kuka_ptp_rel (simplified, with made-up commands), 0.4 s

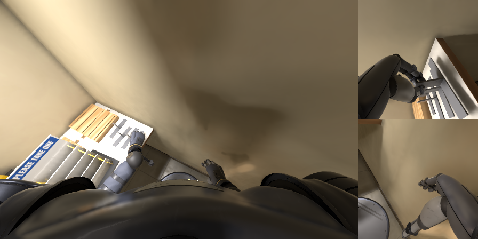R joints -57 12 -15 132 -12 -39 21, 174 -142 899, -6 12 -99, 100 8 -5, 96, tips 15 -12 123, 21 106 124, 4 106 125, -13 107 122, -28 104 102. L joints -23 24 -25 112 -45 -51 17, 385 267 889, 32 63 -70, -91 40 -5, 0, tips 15 -39 123, 23 -54 125, 6 -53 125, -10 -40 63, -21 -39 56. Torso joints 890. Base. Camera 118 -2 1584, 50 -1 -87, -2 -100 0

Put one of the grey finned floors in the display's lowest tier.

R: PTP_REL {A1 0.23, A2 0.13, A3 0.06, A4 -0.17, A5 0.23, A6 -0.05, A7 0.03}
L: PTP_REL {A1 -15.12, A2 10.09, A3 7.50, A4 13.17, A5 -0.01, A6 1.01, A7 5.86}
L: SET_ring({ring_x 0.1, ring_y 0.1, ring_z -2.8})
L: SET_little({little_x -0.5, little_y 0.2, little_z -1.7})
